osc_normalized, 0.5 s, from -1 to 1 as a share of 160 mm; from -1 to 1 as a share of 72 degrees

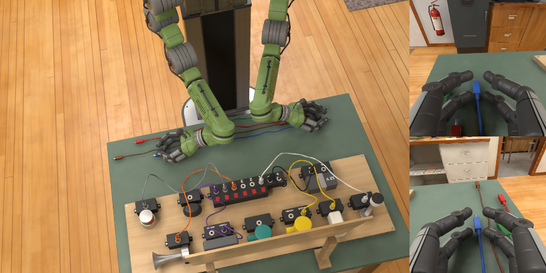R 407 -315 31, -12 -90 -41, -99 13 0, 15, tips 18 -15 147, 18 15 147, -18 16 146, -18 -16 147. L 407 293 29, 10 91 -41, 99 -12 0, 14, tips 18 16 147, 18 -15 146, -18 -15 146, -18 16 146. Base. Camera 1218 -197 1496, -49 3 -87, 19 98 -8

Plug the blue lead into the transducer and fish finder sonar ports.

[-0.001, -0.003, -0.022, -0.004, 0.001, -0.003, 0.86, 0.000, 0.025, 0.000, 0.000, -0.025, 0.000, 0.000, -0.020, -0.001, 0.000, 0.026, -0.003, -0.003, -0.001, -0.022, 0.000, 0.000, 0.000, 0.85, 0.000, -0.025, 0.000, 0.000, 0.020, -0.001, 0.000, 0.023, -0.001, 0.000, -0.027, 0.002, 0.000, 0.000, 0.000]
